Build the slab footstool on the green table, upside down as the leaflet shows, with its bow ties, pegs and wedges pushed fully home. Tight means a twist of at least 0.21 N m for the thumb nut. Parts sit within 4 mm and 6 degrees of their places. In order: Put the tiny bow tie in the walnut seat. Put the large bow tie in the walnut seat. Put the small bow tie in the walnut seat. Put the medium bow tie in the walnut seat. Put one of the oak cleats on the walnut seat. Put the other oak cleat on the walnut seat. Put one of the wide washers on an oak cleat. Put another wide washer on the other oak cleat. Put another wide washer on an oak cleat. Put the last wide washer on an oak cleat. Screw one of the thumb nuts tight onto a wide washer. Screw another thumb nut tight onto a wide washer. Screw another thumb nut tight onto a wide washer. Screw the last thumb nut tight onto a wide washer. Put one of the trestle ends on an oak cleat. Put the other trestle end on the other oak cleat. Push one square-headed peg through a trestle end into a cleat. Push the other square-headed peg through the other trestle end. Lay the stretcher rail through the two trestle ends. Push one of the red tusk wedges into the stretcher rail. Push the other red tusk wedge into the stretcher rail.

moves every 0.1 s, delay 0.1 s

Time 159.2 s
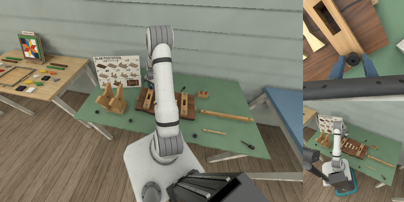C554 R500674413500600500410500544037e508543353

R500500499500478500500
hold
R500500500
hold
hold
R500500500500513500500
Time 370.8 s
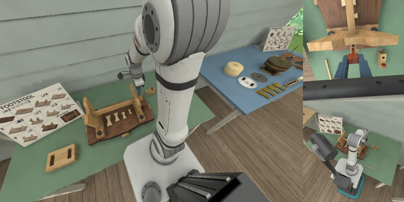C554 R480627363500600500460500591021e511512295

R493510497
R495511498
R498510500
R500511500
R500514500
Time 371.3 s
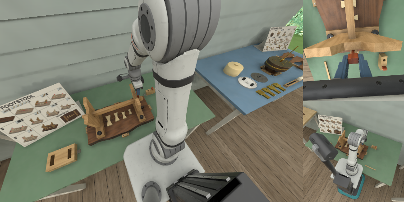C554 R478632362500600500460500591021e509513299

R500517500
R500519500
R500520500
R500518500
R500511500
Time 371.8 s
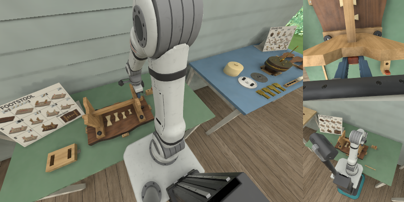C554 R478642362500600500460500591021e506515306

hold
hold
R500501500
R500499500500500500518
hold
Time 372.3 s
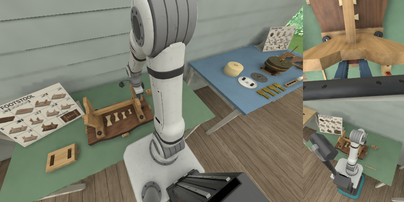C554 R478643362500600500460500591023e506515306

hold
hold
R501497500
R502487500
R503476503
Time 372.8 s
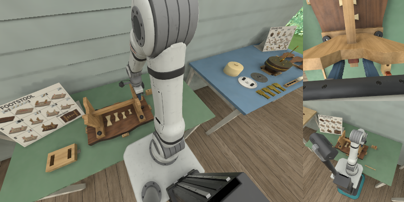C554 R478641362500600500460500591039e507515304

R509469515
R515469529
R519483541
R522501547500500499503
R522518548
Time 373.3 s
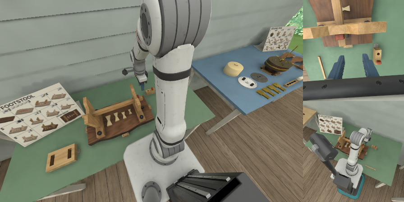C554 R486631379500600500460500591039e509515308

R521530545500500500500
R520537542
R519540540
R518541539
R517542538
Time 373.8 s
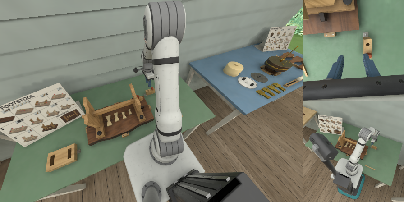C554 R496649401499600499460501592042e509527334

R516542536
R515541533
R513535527
R509526519
R504513510
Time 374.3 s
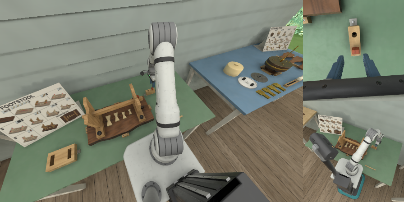C554 R504668416499600499460500592042e511542352

R501504503
hold
hold
R500511499
R500522499
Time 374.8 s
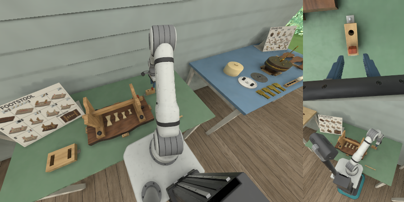C554 R504671417500600500460500592042e511544354

R500528499
R500525500
R500515499
R500505499
hold
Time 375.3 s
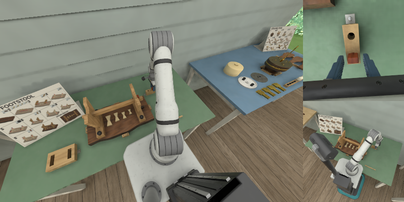C554 R504681417500600500460500592042e511549358

R500500500501500500460
R500500500501500500460
R500499500500500500460
R500499500500500500463
hold
